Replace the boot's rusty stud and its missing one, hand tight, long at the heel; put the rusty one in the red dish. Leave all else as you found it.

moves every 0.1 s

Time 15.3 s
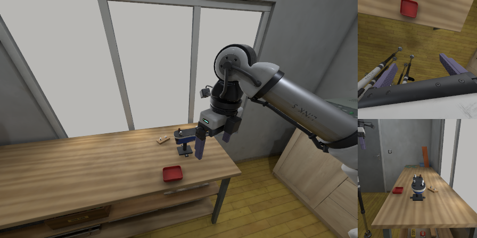C529 R529562314496600506582500558110e588549258

hold
B501502500
B504507501
B507514502
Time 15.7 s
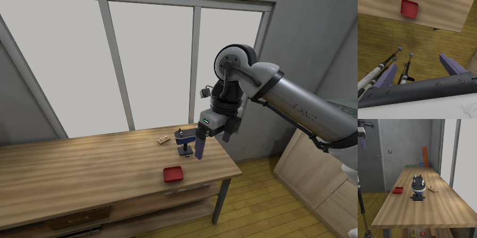C529 R528562314495600506582500558110e588549258

B511521504
B514528505
B517533505
B519537506
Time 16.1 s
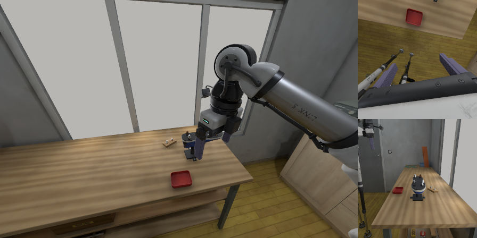C529 R527564320495600506581500558110e587551264

B521540506
B522542507
B522543507
B521542507
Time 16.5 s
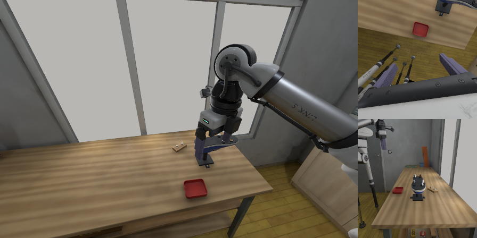C529 R524564319496600506582500557110e586551261

B520540506
B519536506
B517532505
B514526504
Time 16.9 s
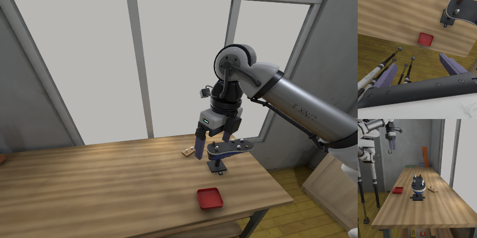C529 R527564320496600506582500557110e587551262

B510520503
B507513502
B503507501
hold
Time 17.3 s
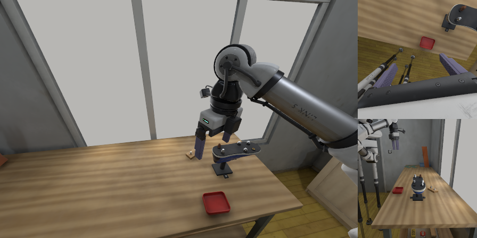C530 R527564318496600506581500558110e587551262

hold
hold
hold
hold
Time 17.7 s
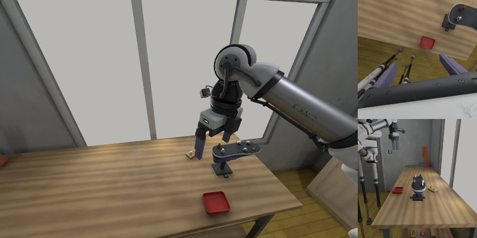C529 R526563323495600506581500559110e587550268

hold
R503499505500506500488e497489492
R506499512499514500466e493478485
R511503523498525501500e491476488
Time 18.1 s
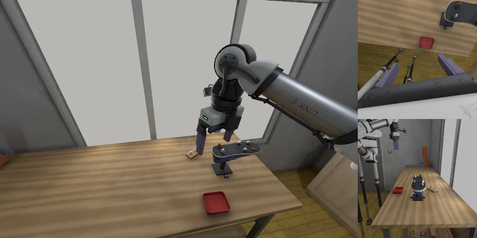C529 R528563326496600505585501552102e586546265

R515510533498535501460
R520519543498545501466
R524527549498552500466e494496518
R525533551498555500500e497507527
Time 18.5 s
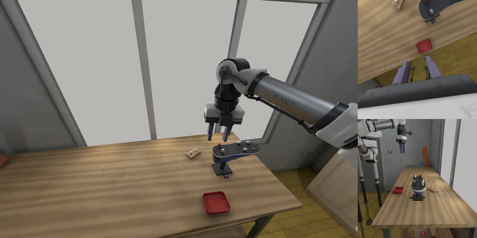C529 R536572345497600503599503485039e582539268

R524538551498556500487e499515532
R524539549499555500500e497512530
R522539548499554499500e498520533
R521538545499550499500e496520533
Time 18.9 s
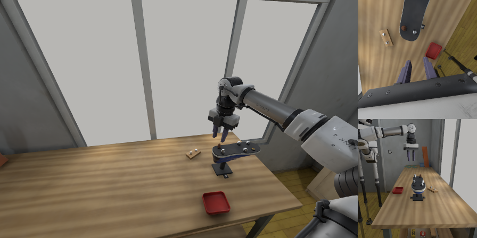C529 R546588365499600501560501420031e581545281

R519537542499544499500e494517530
R517530535500533499500
R513524528501523499500
R508517520501513499500
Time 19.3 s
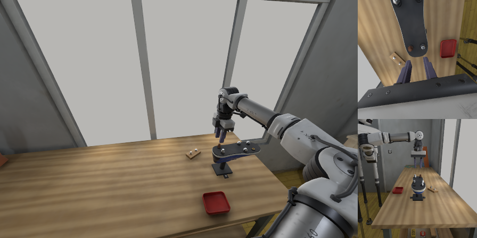C529 R552599378500600500521500402031e578551292

R505511513
R502505506
R501502502500500500500
hold
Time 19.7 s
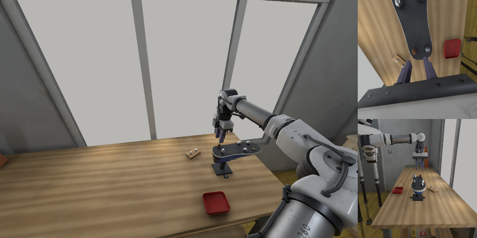C529 R553601380500600500519500402031e577552294

hold
hold
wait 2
R500501500500508500500
R501503501500517500500
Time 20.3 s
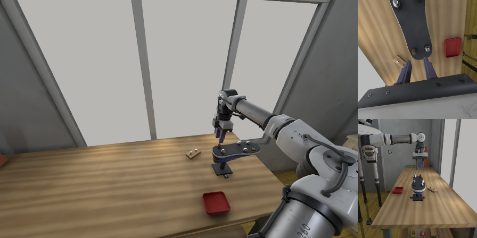C529 R553602380500600500511500401031e577552294

R503506502500530500500
R504509503501540500500
R504511503501547500500
R504512503500548500500
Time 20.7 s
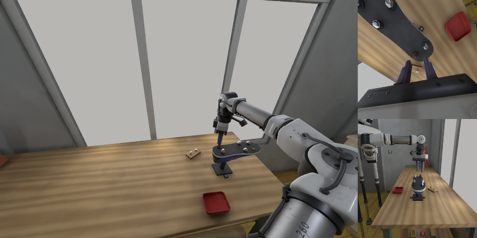C529 R554605382500600500455500410031e576551294

R504514503500542500500
R503516503500532500500
R502517501500519500500
R501516500500508500500
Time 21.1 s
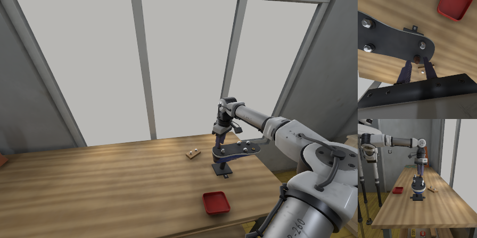C529 R555612382500600500424500435031e576551295

R500512500
R500507500
R500503500
hold
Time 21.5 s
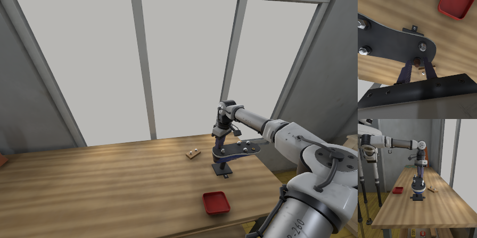C529 R555615382500600500424500435031e576552295

hold
R500500500500500500469
hold
hold
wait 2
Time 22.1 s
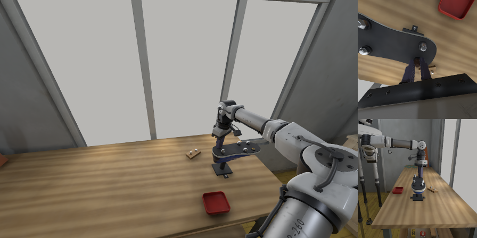C529 R555615382500600500424500435015e576552295

hold
R500500500500499500500
R500500500500495500500
R499500500500488500500
R499500500500478500500
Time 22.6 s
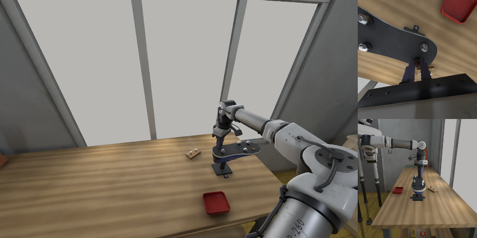C529 R555615383500600500432500427015e576553295

R499500500500468500500
R499500500500457500500
R499500500500449500500
R499500500499446500500
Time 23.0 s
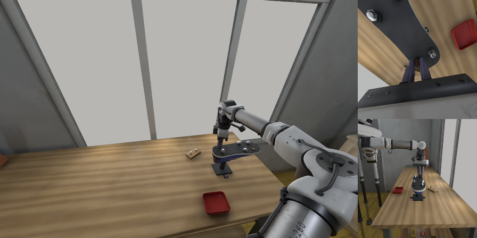C529 R555615383500600500478500403015e578555295

R499500500499445500500
R499500500499444500500
R499500500500444500500
R499500500499444500500e503513501
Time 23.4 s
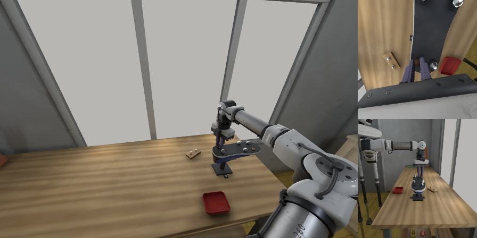C529 R555615383501600500553500415015e579559295

R499500500499445500500
R499500500499445500500
R499500500499444500500
R499500500499444500500
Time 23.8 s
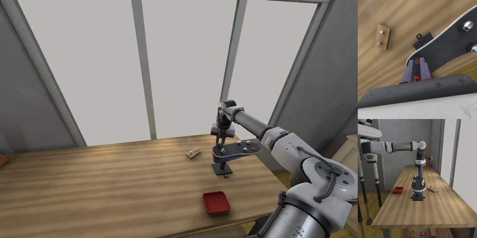C529 R555614383501600500597500477015e579563296

R499500500499445500500
R499500500499445500500
R499500500499444500500
R499500500499444501500
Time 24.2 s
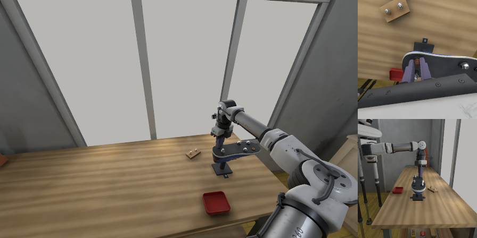C529 R555614383501600500585499553015e580566297

R499500500499445501500
R499500500500445500500
R500500500500445500500
R500500500499445500500
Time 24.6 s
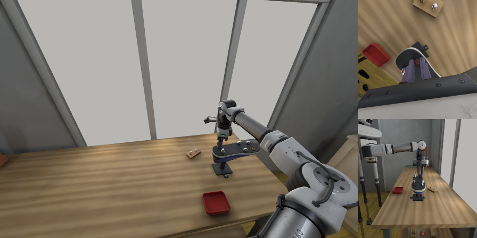C529 R555614383500600501522499597015e580568297

R500500500499445500500
R499500500499445500500
R499499500499445500500
R499499500499445500500
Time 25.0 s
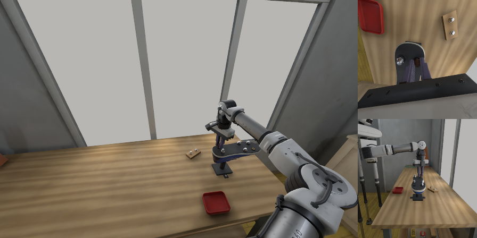C529 R555614382500600500439500579015e580569297

R500499500499445500500
R500499500499445500500
R499499500499448500515
R499499500500466500510
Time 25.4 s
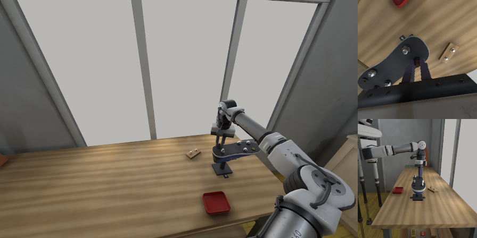C529 R555614382500600500402500517015e580571297

hold
hold
R500500500499504500500
R501501500500523500500
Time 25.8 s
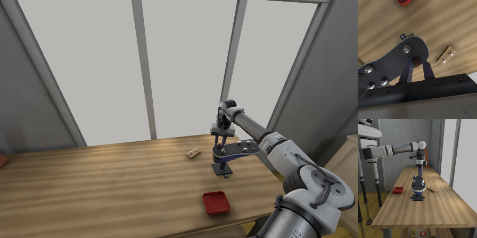C529 R555614383500600500401500517025e580571298

R501501500500543500500
R501500500500554500500
R500500500500556500500e500498499
R499500500501557500500
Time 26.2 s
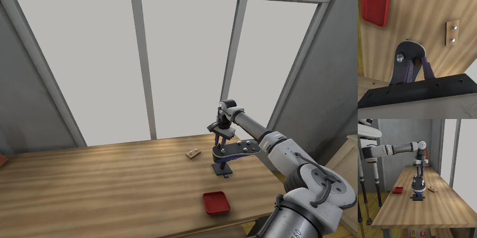C529 R555614383500600500440500580025e580570297

R500500500501557500500
R500500500500557500500
R500500500500556500500
R500500500501556500500
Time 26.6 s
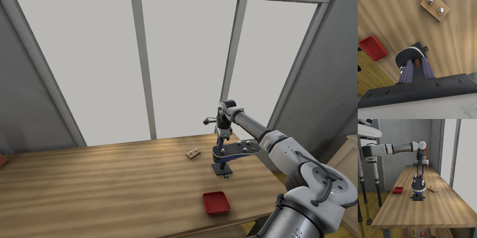C529 R555615383500600500516500599025e580568297

R500500500501556500500
R500500500500557500500
R500500500500557500500e499498501
R500500500501557500500
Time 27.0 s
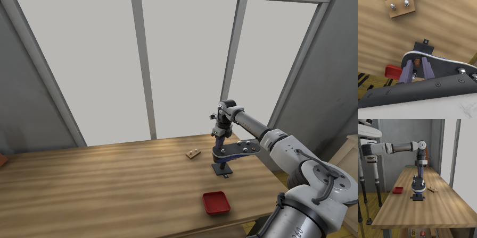C529 R555614383500600500583500556025e580566297

R500500500501556500500
R500500500500556500500
R500500500500556500500
R500500500500557500500
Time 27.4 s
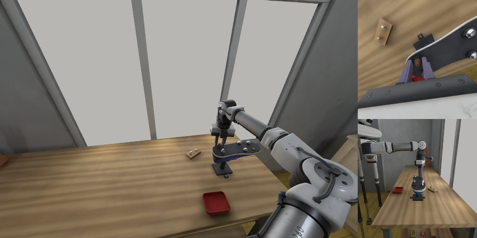C529 R555614383500600500599500490025e580564296

R500500500501557500500
R500500500501557500500
R500501500500556500500
R500500500500556500500
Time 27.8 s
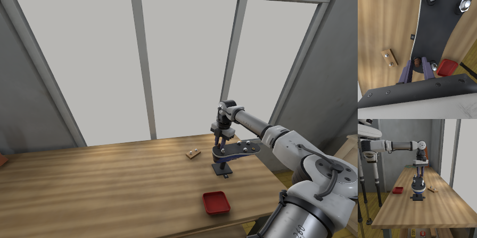C529 R555615383500600500553500415025e579560296

R500500500500556500500
R500500500500557500500
R500500500500557500500
R500500500500556500500
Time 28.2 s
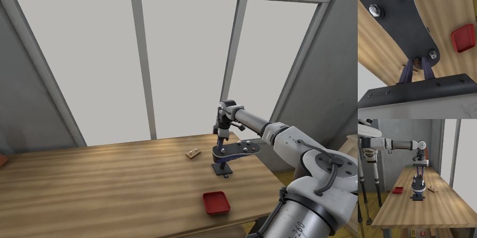C529 R555615383500600500475500403025e578556295

R500500500501553500500e498493499
R500500500501534500500
R500500499500514500500
hold
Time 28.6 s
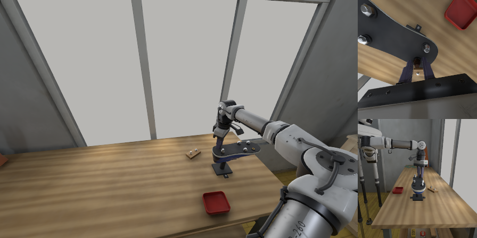C529 R555615382500600500439500421025e577554295

R500500500
R500500501500499500475
hold
R500500500
hold
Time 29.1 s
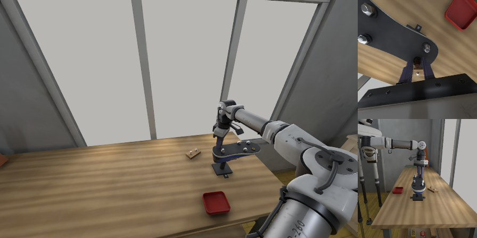C529 R555615383500600500439500420025e577554295

hold
hold
R500500499500497500500
R500500500500478500500
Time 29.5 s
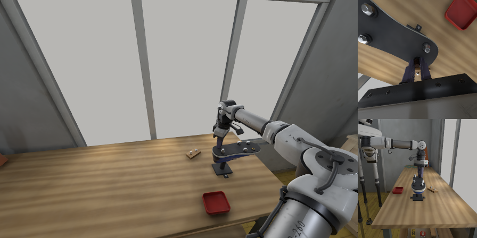C529 R555615383500600500441500420015e577554295

R500500500500457500500
R500500500499446500500
R500500500499444500500
R500500500500443500500
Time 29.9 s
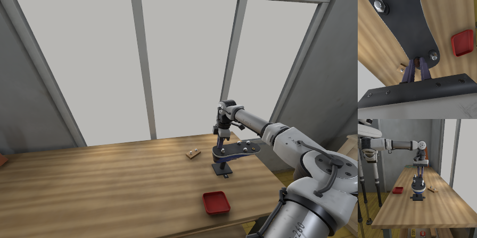C529 R555615383500600500505500400015e578558296

R500500500500443500500
R500500500500443500500
R500500500499444500500
R500500500499444500500
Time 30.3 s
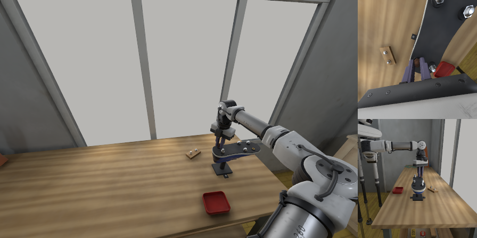C529 R555614383500600500569500427015e579561296

R500500500500443500500
R500500500500443500500
R500500500500444500500
R499500500499444500500
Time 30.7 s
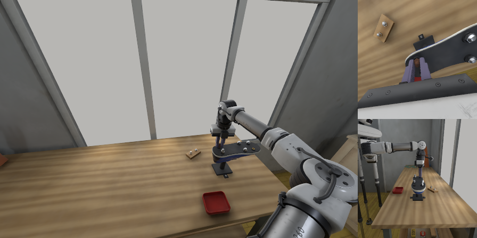C529 R555614382500600500600500499015e580564296

R499499500499443500500
R499499500500443500500
R499499500500443500500
R499499500500443500500
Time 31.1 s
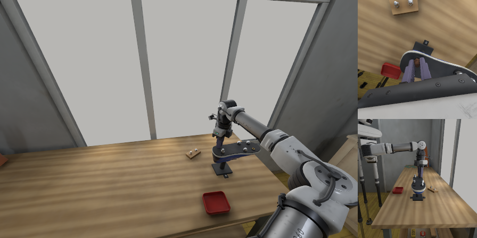C529 R555614382500600500562500578015e580566296

R499499500499443500500
R499499500499444500500
R499499500499444500500
R499499500499443500500
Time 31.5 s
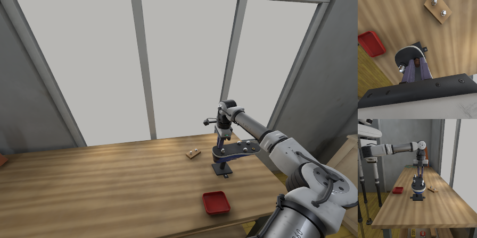C529 R555614382500600500487500599015e580568297

R499499500499443500500
R499499500499443500500
R499499500499444500500
R499499500499444500500
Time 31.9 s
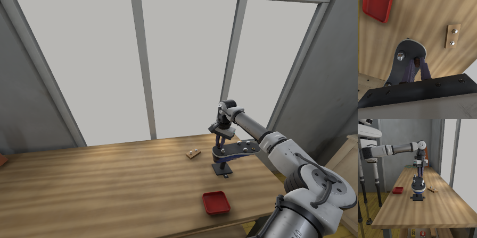C529 R555614383500600500420500559015e580570297

R499499500499447500515
R499499500500465500510
R499499500500486500500
hold
